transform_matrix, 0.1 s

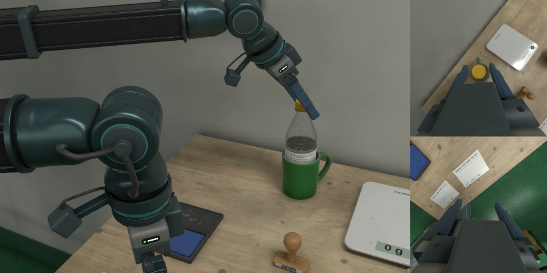R 644 -343 170, 0 0 -100, 0 -100 0, 80. L 1022 -27 208, 55 -3 -84, -5 -100 0, 50. Camera 614 -723 610, 23 83 -50, 95 -30 -6
right matrix: 1.000 0.000 -0.002 0.644 0.000 -1.000 0.001 -0.343 -0.002 -0.001 -1.000 0.170; gripper: 0.080
left matrix: 0.836 -0.047 0.546 1.022 -0.040 -0.999 -0.025 -0.027 0.547 -0.001 -0.837 0.208; gripper: 0.050

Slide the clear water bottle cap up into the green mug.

right matrix: 1.000 0.000 -0.001 0.644 0.000 -1.000 0.000 -0.343 -0.001 0.000 -1.000 0.170
left matrix: 0.835 -0.047 0.549 1.021 -0.040 -0.999 -0.025 -0.027 0.549 -0.001 -0.836 0.209
